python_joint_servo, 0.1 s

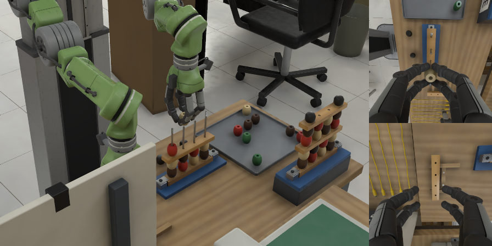R joints 9 4 51 41 140 118 41, 552 -272 130, 0 0 -100, -1 100 0, 45, tips 18 -30 147, 18 31 146, -18 31 146, -18 -31 146. L joints -29 -5 60 54 54 -140 -97, 471 -17 201, 0 0 -100, 100 1 0, 1, tips 19 9 146, 18 -8 146, -18 -8 146, -18 8 146. Torso joints 837. Base. Camera 1361 -853 1019, -60 57 -57, 67 74 3
right.servo_j([0.154, 0.064, 0.887, 0.723, 2.444, 2.058, 0.715])
right.gripper.move(0.045)
right.move_thumb(0.018, -0.030, 0.147)
right.move_index(0.018, 0.031, 0.146)
right.move_middle(-0.018, 0.031, 0.146)
right.move_ring(-0.018, -0.031, 0.146)
left.servo_j([-0.505, -0.092, 1.047, 0.946, 0.936, -2.440, -1.692])
left.gripper.move(0.001)
left.move_thumb(0.019, 0.009, 0.146)
left.move_index(0.018, -0.008, 0.146)
left.move_middle(-0.018, -0.008, 0.146)
left.move_ring(-0.018, 0.008, 0.146)
torso.move(0.837)
base.move(0.000, 0.000, 0.000)

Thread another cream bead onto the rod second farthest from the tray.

right.gripper.move(0.046)
left.servo_j([-0.507, -0.087, 1.004, 0.961, 0.903, -2.394, -1.724])
left.gripper.move(0.000)
left.move_thumb(0.019, 0.008, 0.146)
left.move_index(0.018, -0.007, 0.146)
left.move_middle(-0.018, -0.007, 0.146)
left.move_ring(-0.018, 0.007, 0.146)
